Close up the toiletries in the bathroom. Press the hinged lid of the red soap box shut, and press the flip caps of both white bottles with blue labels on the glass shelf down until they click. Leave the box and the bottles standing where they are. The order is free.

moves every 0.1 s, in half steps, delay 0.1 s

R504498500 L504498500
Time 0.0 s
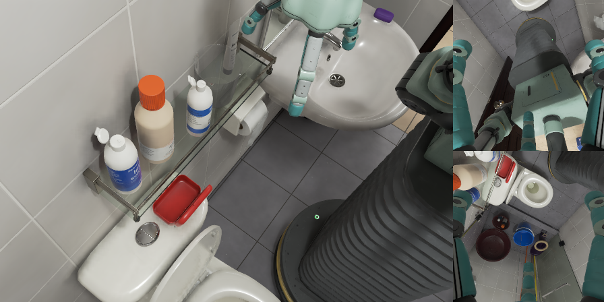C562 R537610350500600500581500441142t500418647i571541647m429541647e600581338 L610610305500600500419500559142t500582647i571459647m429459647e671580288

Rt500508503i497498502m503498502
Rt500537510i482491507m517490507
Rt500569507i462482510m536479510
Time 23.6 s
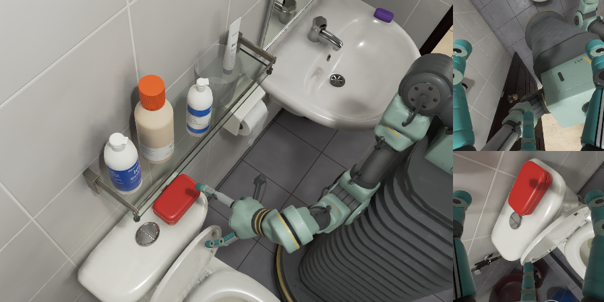C562 R522747343445573540559568457142t500418646i571541647m429541647e602745352 L640610283500600500419500559142t500582647i571459647m429459647e702581270

hold
hold
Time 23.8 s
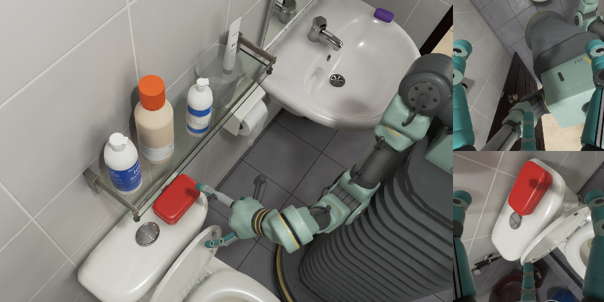C562 R522747343445573540559568457142t500418646i571541647m429541647e602745352 L640610283500600500419500559142t500582647i571459647m429459647e702581270

done
